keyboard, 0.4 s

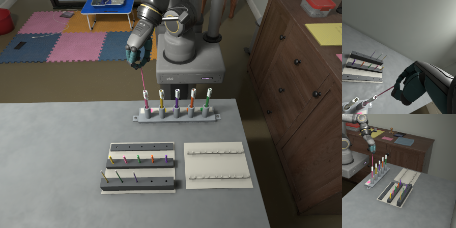R -91 367 451, -8 99 -11, -63 -14 -76, 0, tips 15 31 90, 16 44 92, 5 36 59. Base. Camera 602, -1 79 62, 100 2 0

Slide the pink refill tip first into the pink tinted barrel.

> f9
